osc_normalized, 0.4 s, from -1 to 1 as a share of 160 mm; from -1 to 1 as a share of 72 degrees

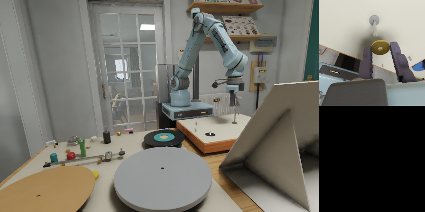R 505 108 151, 0 -1 -100, 71 -71 0, 28. Base. Camera 1113 -374 287, -96 19 -19, 20 98 -5

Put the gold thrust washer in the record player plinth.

[0.005, 0.037, -0.031, 0.000, 0.000, 0.000, 1.00, 0.000, 0.000, 0.000]
